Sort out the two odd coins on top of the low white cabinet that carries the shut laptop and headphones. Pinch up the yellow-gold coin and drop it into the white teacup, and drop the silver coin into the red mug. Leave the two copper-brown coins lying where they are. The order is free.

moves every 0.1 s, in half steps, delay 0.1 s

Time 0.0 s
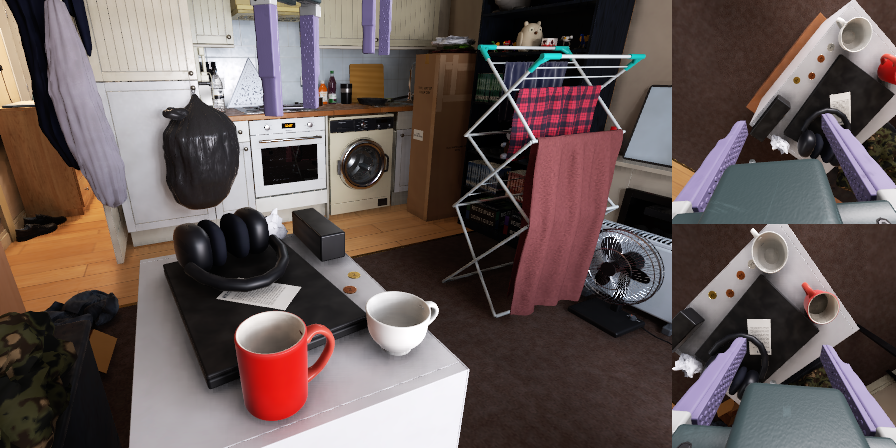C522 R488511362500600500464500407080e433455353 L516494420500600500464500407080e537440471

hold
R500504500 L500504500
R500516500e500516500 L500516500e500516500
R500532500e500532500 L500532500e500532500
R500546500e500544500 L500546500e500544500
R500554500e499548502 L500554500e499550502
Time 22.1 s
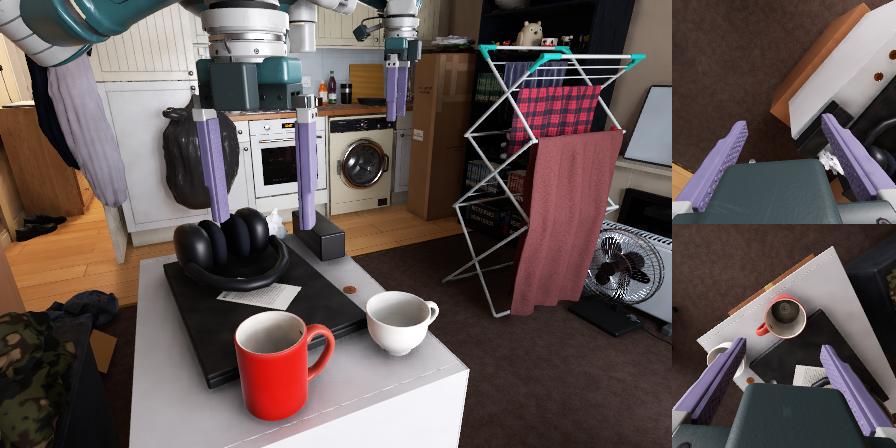C522 R481535339500600499403500525080e429486356 L531524457500600500464500407080e537465512

hold
hold
hold
hold
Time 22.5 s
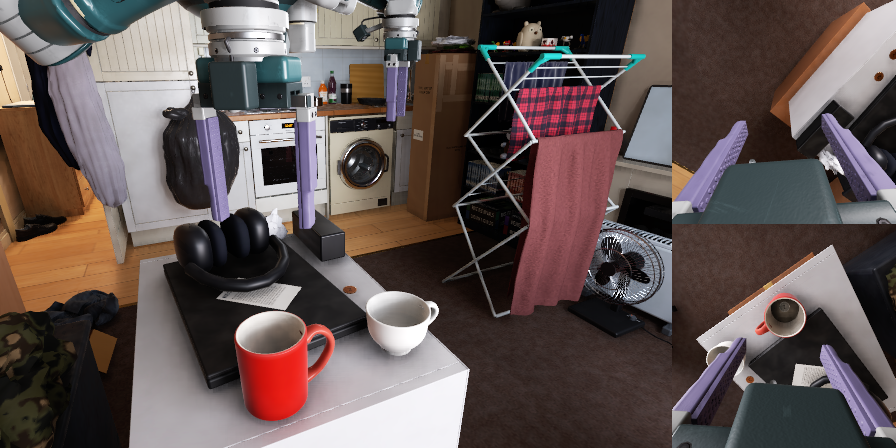C522 R481535339500600500403500525080e429486356 L531524457500600500464500407080e537465512

hold
hold
hold
hold
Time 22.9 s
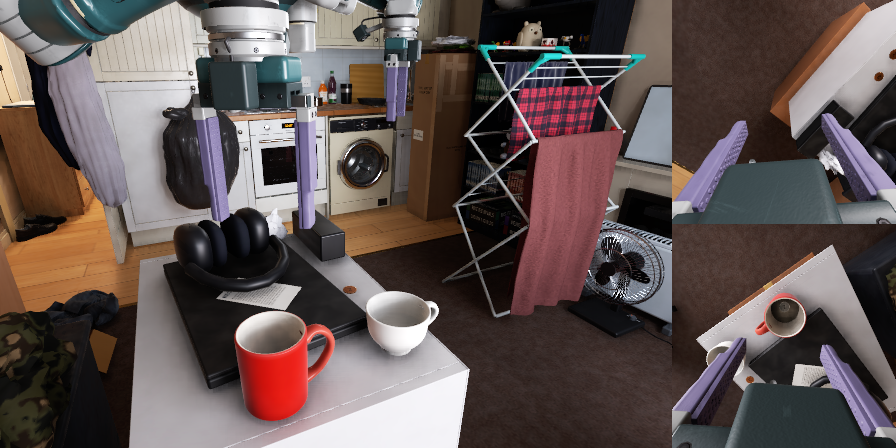C522 R481535339500600500403500525080e429486356 L531524457500600500464500407080e537465512

done
